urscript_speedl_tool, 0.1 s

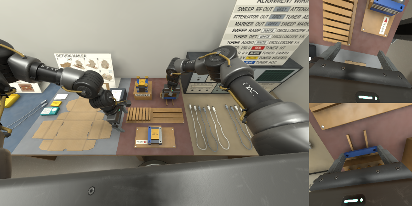R 122 630 511, 0 100 0, -100 0 1, 95. L -178 546 268, 21 98 0, 0 0 -100, 110. Base. Head -4 54. Camera 669, 0 81 59, 100 0 0

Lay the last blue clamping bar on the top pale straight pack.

speedl(in_tool([0.102, 0.020, -0.110, 0.00, -0.01, 0.50]), a=5) # right
rq_move(60) # right
speedl(in_tool([0.000, 0.000, 0.000, 0.00, 0.00, 0.00]), a=5) # left
rq_move(0) # left
set_base([0.000, 0.000, 0.00])
set_head([0.00, 0.00])
